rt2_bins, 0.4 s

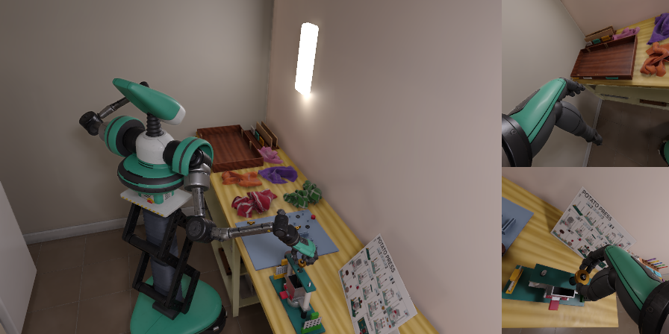R -38 -751 1070, 1 1 -100, 56 -83 -1, 26, tips 14 25 124, 24 65 125, 6 67 125, -10 43 56, -22 42 51. L 394 314 1250, 0 0 -100, -100 0 0, 96, tips 15 12 123, 21 -106 124, 4 -106 125, -13 -107 122, -28 -104 102. Base. Camera -960 -1010 2044, 75 41 -52, 50 -86 4

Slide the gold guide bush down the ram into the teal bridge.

0 128 128 120 127 127 128 225 128 128 128 128 128 128 128 128 128 128 128 128 128 128 128 128 128 128 128 128 128 0 128 128 128 128 128 128 128 128 128 128 128 128 128 128 128 128 128 128
